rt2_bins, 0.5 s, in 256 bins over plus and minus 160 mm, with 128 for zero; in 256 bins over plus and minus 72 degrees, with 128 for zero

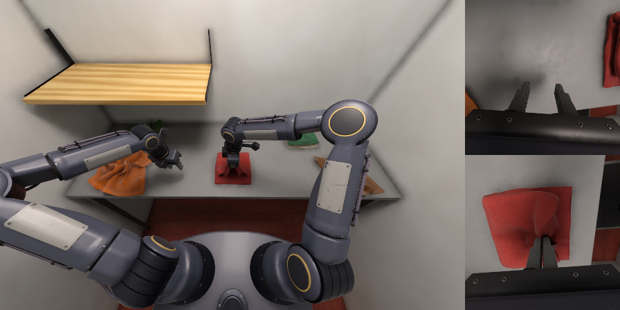R 450 -2 881, 4 0 -100, -100 0 -4, 3. L 434 256 888, 16 -12 -98, -18 -98 9, 41. Base. Head 0 52. Camera 48 1 1469, 61 0 -79, 0 -100 0

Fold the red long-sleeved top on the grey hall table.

0 140 123 175 128 119 129 255 128 128 128 128 128 128 159 128 128 128 128 128
